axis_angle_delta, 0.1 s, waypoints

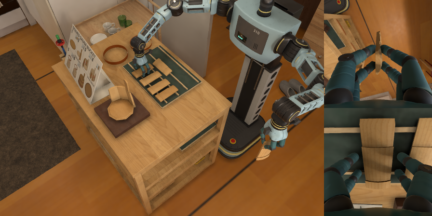R 545 -432 37, 0 0 -100, 0 100 0, 68, tips 19 -42 131, 19 42 131, -19 42 131, -19 -42 131. L 517 466 346, 1 4 -100, 35 93 4, 4, tips 19 10 131, 19 -9 131, -19 -10 131, -19 11 131. Base. Camera 1123 628 1328, -32 -47 -82, -79 61 -5

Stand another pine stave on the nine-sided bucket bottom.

right position: 0.0 0.0 -0.4; rotation: 0.92 0.39 0.02 0.6; gripper: 6.9; thumb: 0.0 0.0 0.0; index: 0.0 0.0 0.0; middle: 0.0 0.1 0.0; ring: 0.0 -0.1 0.0
left position: 0.0 0.0 0.0; rotation: -0.52 -0.35 -0.78 0.3; gripper: 0.0; thumb: 0.0 -1.6 -0.8; index: 0.0 2.6 -1.5; middle: 0.0 2.2 -1.2; ring: 0.0 -2.2 -1.2
base: 0.0 0.0 0.1
